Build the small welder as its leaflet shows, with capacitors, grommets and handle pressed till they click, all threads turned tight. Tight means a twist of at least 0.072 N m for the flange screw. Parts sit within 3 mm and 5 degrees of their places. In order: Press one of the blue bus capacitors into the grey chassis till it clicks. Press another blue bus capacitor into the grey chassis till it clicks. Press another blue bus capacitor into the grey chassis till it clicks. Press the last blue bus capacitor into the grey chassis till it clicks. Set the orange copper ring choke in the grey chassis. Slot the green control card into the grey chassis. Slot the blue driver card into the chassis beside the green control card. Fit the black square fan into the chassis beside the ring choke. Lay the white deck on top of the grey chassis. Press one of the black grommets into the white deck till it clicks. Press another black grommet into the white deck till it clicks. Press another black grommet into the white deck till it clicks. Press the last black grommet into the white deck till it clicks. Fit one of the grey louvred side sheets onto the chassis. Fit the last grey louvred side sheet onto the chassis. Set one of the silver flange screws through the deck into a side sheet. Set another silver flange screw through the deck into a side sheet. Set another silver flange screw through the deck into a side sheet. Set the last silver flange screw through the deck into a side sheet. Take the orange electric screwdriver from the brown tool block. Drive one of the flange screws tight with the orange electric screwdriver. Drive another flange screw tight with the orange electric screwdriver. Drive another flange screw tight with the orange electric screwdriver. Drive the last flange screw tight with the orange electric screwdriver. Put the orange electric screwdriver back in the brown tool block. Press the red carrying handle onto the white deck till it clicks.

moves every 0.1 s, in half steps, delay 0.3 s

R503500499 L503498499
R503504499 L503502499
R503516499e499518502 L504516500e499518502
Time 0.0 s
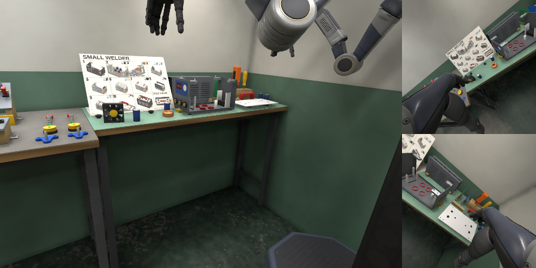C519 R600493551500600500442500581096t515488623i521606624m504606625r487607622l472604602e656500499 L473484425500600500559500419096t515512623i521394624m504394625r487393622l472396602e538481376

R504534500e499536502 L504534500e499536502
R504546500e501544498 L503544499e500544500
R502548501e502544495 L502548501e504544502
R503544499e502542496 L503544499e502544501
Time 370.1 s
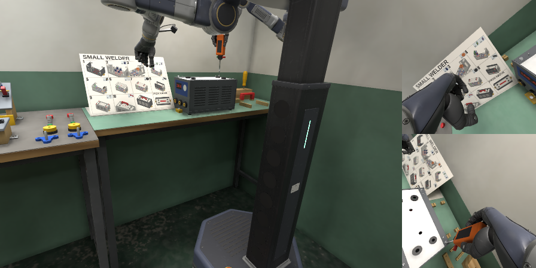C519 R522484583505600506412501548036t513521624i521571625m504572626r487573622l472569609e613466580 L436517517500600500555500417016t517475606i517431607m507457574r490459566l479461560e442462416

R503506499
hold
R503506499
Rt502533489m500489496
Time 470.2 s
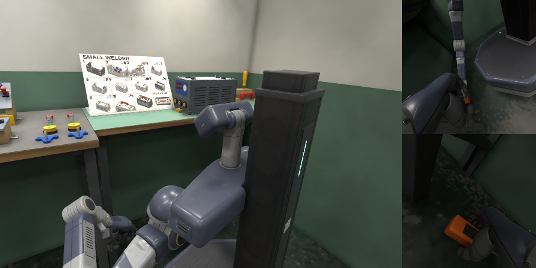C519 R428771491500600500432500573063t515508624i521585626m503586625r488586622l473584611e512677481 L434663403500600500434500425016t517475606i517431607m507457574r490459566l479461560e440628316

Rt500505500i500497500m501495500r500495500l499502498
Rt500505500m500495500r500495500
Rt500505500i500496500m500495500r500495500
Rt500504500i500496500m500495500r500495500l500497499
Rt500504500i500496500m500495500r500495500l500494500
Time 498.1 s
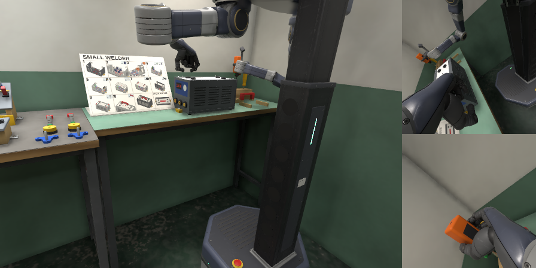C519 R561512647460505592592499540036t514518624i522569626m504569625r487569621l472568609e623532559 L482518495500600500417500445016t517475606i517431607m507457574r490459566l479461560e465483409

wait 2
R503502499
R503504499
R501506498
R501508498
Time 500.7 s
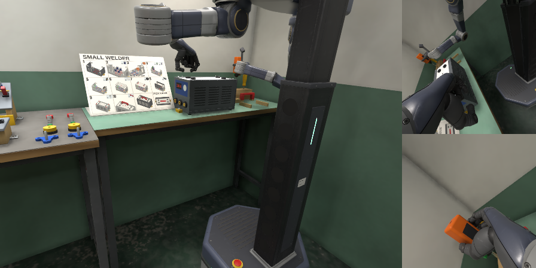C519 R561512647460505592592499540036t516518625i521569626m504569625r487568621l472567608e622533557 L482518495500600500417500445016t517475606i517431607m507457574r490459566l479461560e465483409

hold
hold
hold
hold
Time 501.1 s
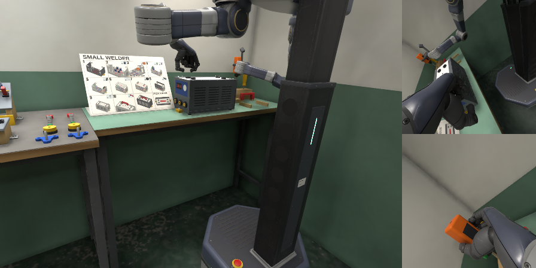C519 R561512647460505592592499540036t516518625i521569626m504569625r487568621l472567608e622533557 L482518495500600500417500445016t517475606i517431607m507457574r490459566l479461560e465483409

hold
hold
hold
Rt497535489r501496499l500498500
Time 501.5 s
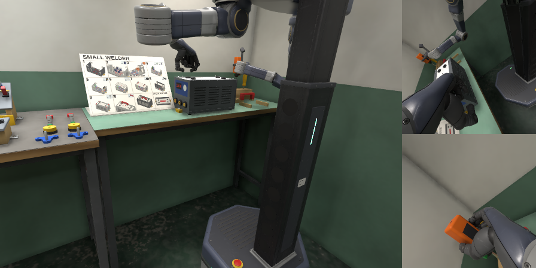C519 R561512647460505592592499540036t516518625i521569626m504569625r487568621l472567608e622533557 L482518495500600500417500445016t517475606i517431607m507457574r490459566l479461560e465483409

hold
hold
hold
hold
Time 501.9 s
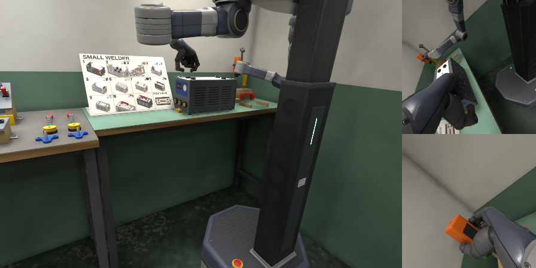C519 R561512647460505591592499540036t515518625i521569626m504569625r488568621l472567609e622533557 L482518495500600500417500445016t517475606i517431607m507457574r490459566l479461560e465483409

hold
R501494498498500499500
R501488498
R502486501
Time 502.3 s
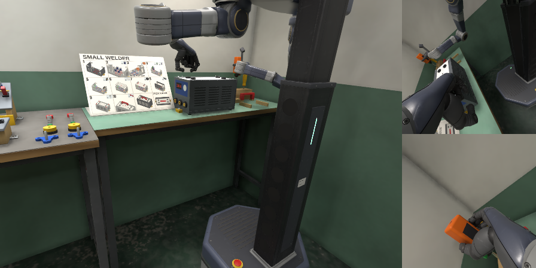C519 R561512647460505591592499540036t515518625i521569626m504569625r488568621l472567609e622533557 L482518495500600500417500445016t517475606i517431607m507457574r490459566l479461560e465483409

R503486503
R501490503
R501496503
hold
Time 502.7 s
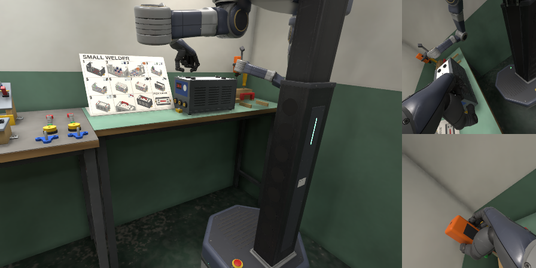C519 R561510647460506591592499540036t514518624i521569626m504569625r488569621l472568609e622532558 L482518495500600500417500445016t517475606i517431607m507457574r490459566l479461560e465483409

R503500499
R501504496
R501508496
R503506499
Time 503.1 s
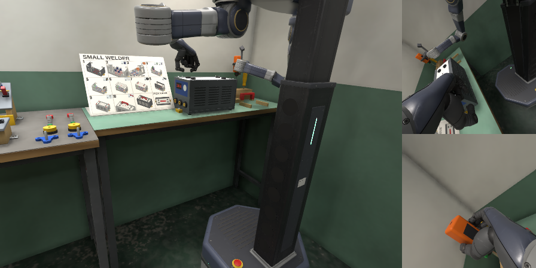C519 R561510648460506591592499540036t514518624i521569626m504569625r488569621l472568609e622532559 L482518495500600500417500445016t517475606i517431607m507457574r490459566l479461560e465483409

R503506499
R503508499
R503510499
hold
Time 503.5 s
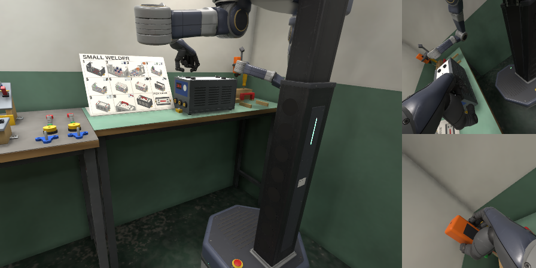C519 R561512648460505591592499540036t514518624i521569626m504569625r488569621l472568609e621533558 L482518495500600500417500445016t517475606i517431607m507457574r490459566l479461560e465483409

hold
hold
hold
hold
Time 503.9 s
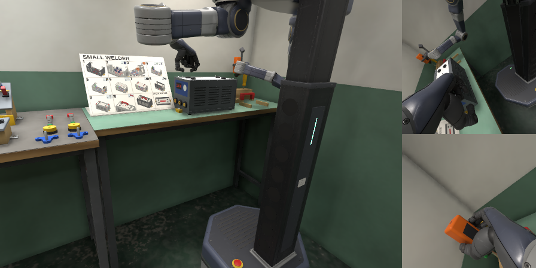C519 R561512648460505591592498540036t515518624i521569626m504569625r488569621l472568609e622533558 L482518495500600500417500445016t517475606i517431607m507457574r490459566l479461560e465483409

hold
hold
hold
R501488496t500535489r500496499
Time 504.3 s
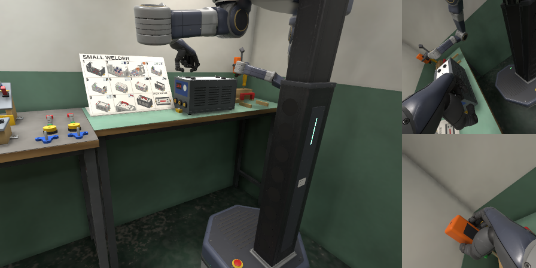C519 R561513648460506591592499540036t514518624i521569626m504569625r488569621l472568609e621533557 L482518495500600500417500445016t517475606i517431607m507457574r490459566l479461560e465483409

R501480496
R503480497
R503484499
R503488499
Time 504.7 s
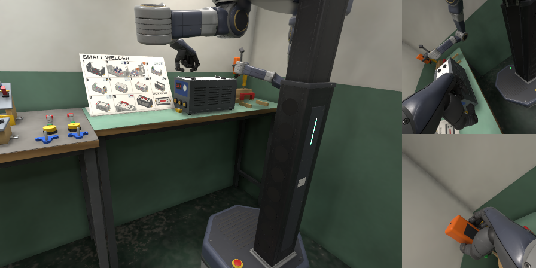C519 R561512648460505591592499540036t514518624i521569626m504569625r487569621l472568609e621533558 L482518495500600500417500445016t517475606i517431607m507457574r490459566l479461560e465483409

R501490498
hold
hold
hold
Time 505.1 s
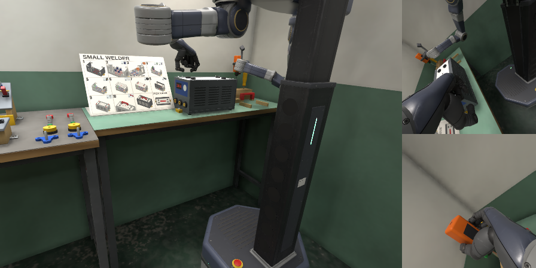C519 R561509648460506591592499540036t514518624i521569626m504569625r487569621l472568609e621532559 L482518495500600500417500445016t517475606i517431607m507457574r490459566l479461560e465483409

R498500499
R496500500
R497502501t501535489
R500504500
R501504496e504498501
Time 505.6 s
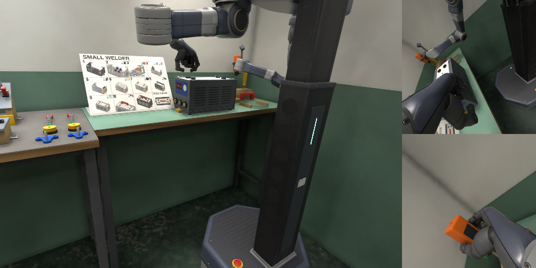C519 R560510648460506591592499540036t514518624i521569626m504569625r487569621l472568609e621532559 L482518495500600500417500445016t517475606i517431607m507457574r490459566l479461560e465483409

R503504497e504498501
R503506499e503500499
R501508498e501502498
R501506498e501502498
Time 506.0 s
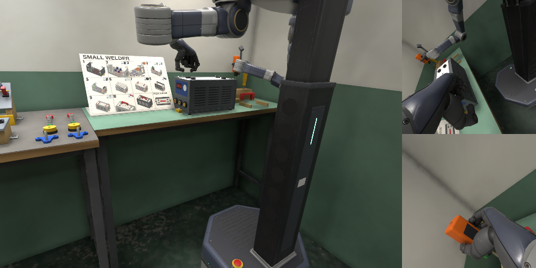C519 R560511648460506591592499540036t514518624i521569626m504569625r487569621l472568609e621532559 L482518495500600500417500445016t517475606i517431607m507457574r490459566l479461560e465483409

R503508499e501502498
hold
hold
hold
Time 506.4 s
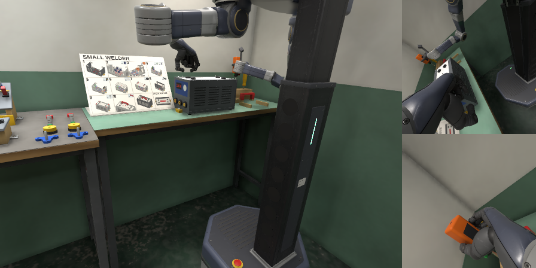C519 R560512648460505591592499540036t515518624i521569626m504569625r487569621l472568609e621532559 L482518495500600500417500445016t517475606i517431607m507457574r490459566l479461560e465483409

hold
R501506498
hold
hold
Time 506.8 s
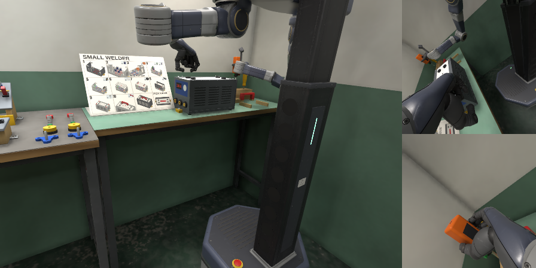C519 R560512648460505591592498540036t515518624i521569626m504569625r487569621l472568609e621532559 L482518495500600500417500445016t517475606i517431607m507457574r490459566l479461560e465483409

hold
hold
hold
hold
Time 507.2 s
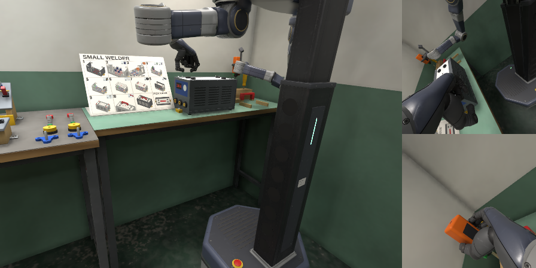C519 R560512648460505591592499540036t515518624i521569626m504569625r487569621l472567609e621532559 L482518495500600500417500445016t517475606i517431607m507457574r490459566l479461560e465483409

hold
hold
hold
hold
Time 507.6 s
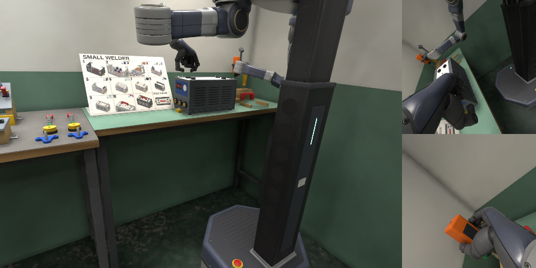C519 R560512648460505591592499540036t516518624i521569626m504569625r487569621l472567609e621532559 L482518495500600500417500445016t517475606i517431607m507457574r490459566l479461560e465483409

hold
hold
hold
hold
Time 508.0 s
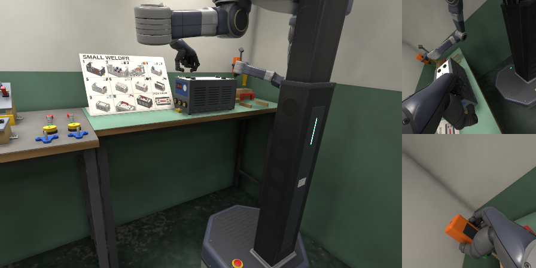C519 R560512648460505591592499540036t516518625i521569626m504569625r487568621l472567609e621532559 L482518495500600500417500445016t517475606i517431607m507457574r490459566l479461560e465483409

hold
hold
Rt497535489m501490497
hold
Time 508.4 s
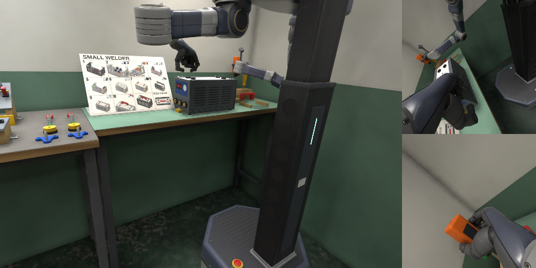C519 R560512648460505591592499540036t516518624i521569626m504569625r487568621l472567609e621532559 L482518495500600500417500445016t517475606i517431607m507457574r490459566l479461560e465483409

hold
hold
R503498499
R503492499
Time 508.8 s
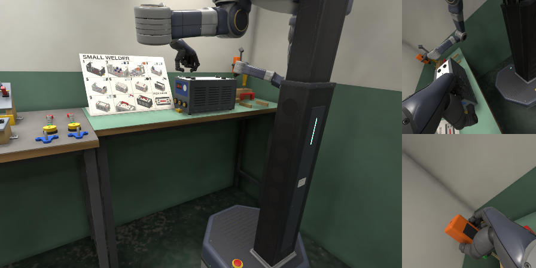C519 R560512648460505591592499540036t516518625i521569626m504569625r487568621l472567609e621532559 L482518495500600500417500445016t517475606i517431607m507457574r490459566l479461560e465483409

R503488499
R503486499
R503488497
hold
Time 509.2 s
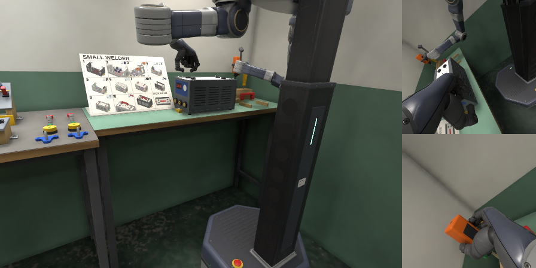C519 R560511648460506591592499540036t514518624i521569626m504569625r487569621l472568609e621532559 L482518495500600500417500445016t517475606i517431607m507457574r490459566l479461560e465483409

R503496499
hold
hold
hold
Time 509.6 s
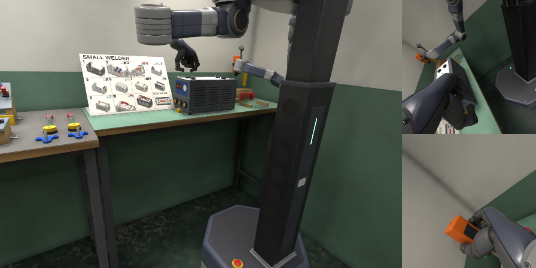C519 R560510648460506591592499540036t514518624i521569626m504569625r487569621l472568609e621532559 L482518495500600500417500445016t517475606i517431607m507457574r490459566l479461560e465483409

R506498502
R508498507
Rt501535489
R504502501
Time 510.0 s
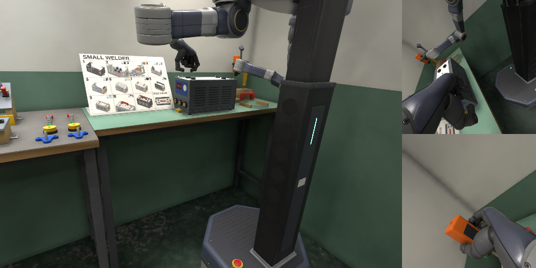C519 R560510649460506591592499540036t514518624i521569626m504569625r487569621l472568609e621532560 L482518495500600500417500445016t517475606i517431607m507457574r490459566l479461560e465483409

R503504499
R501504498
R501504496
R501506496
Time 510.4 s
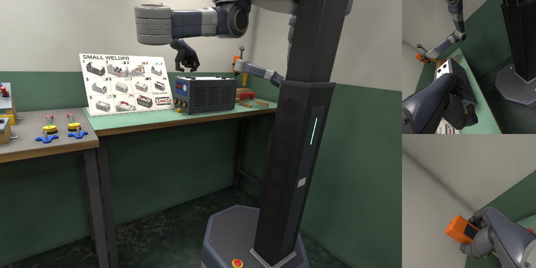C519 R561511650460506591592499540036t514518624i521569626m504569625r487569621l472568609e621532559 L482518495500600500417500445016t517475606i517431607m507457574r490459566l479461560e465483409

R501506498
R501506498
hold
R503500499
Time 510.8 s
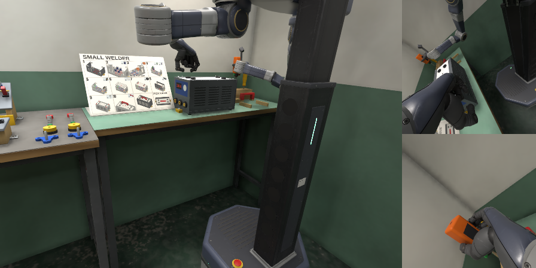C519 R560512650460506591592499540036t514518624i521569626m504569625r487569621l472568609e621532559 L482518495500600500417500445016t517475606i517431607m507457574r490459566l479461560e465483409

hold
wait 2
R503500499
R501502498
R501506498
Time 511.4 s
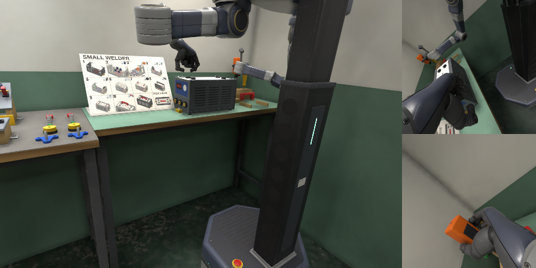C519 R560513650460506591592499540036t514518624i521569626m504569625r487569621l472568609e621533558 L482518495500600500417500445016t517475606i517431607m507457574r490459566l479461560e465483409

R501506496
R503506497
R503506499
R503504499e503496503
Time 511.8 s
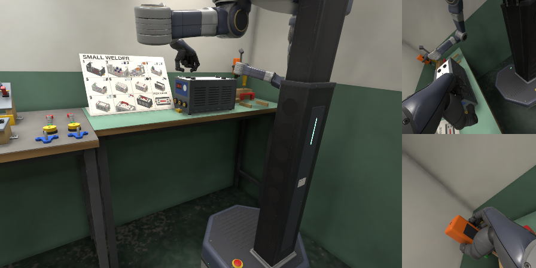C519 R560515650460506591592499540036t514518624i521569626m504569625r487569621l472568609e621533558 L482518495500600500417500445016t517475606i517431607m507457574r490459566l479461560e465483409

hold
Rt502535489m500490496
hold
hold
